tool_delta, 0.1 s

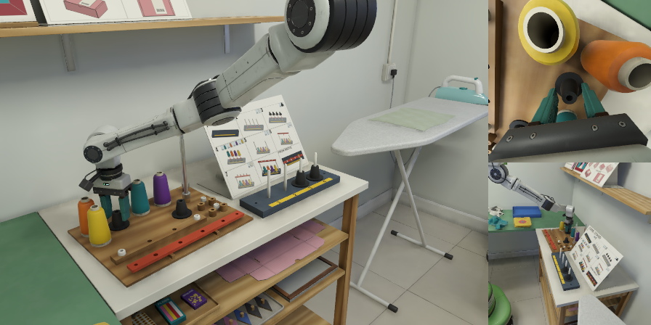R -379 550 978, 0 100 0, -97 0 25, 46. Base. Camera 1396, -1 38 93, 100 2 0

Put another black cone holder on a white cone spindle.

R500500500500500500480 B500500500
